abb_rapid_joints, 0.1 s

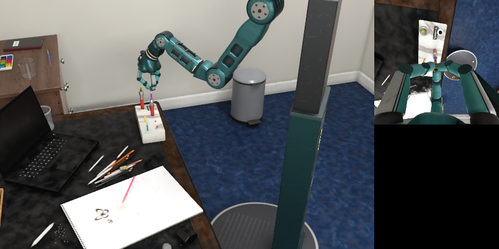R joints 6 23 97 9 -80 161, 559 -46 195, 2 -8 -100, -97 -22 0, 5, tips 0 -12 149, 9 5 148, -9 5 148. Torso joints 743. Base. Camera -239 1485 1145, 32 -77 -56, -93 -37 -1
MoveAbsJ [6.3,22.5,97.1,9.1,-80.3,160.8], vmax, fine, tool0;
g_MoveTo 5.2;
Set_thumb [0.0,-12.4,149.1];
Set_index [8.6,5.0,148.0];
Set_middle [-9.0,5.2,148.0];
Set_torso [742.9];
Set_base [0.0,0.0,0.0];

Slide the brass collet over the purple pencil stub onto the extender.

MoveAbsJ [6.3,21.8,95.4,9.4,-78.0,160.2], vmax, fine, tool0;
g_MoveTo 1.3;
Set_thumb [0.0,3.2,140.2];
Set_index [-10.3,-6.4,134.4];
Set_middle [10.0,-6.2,134.4];
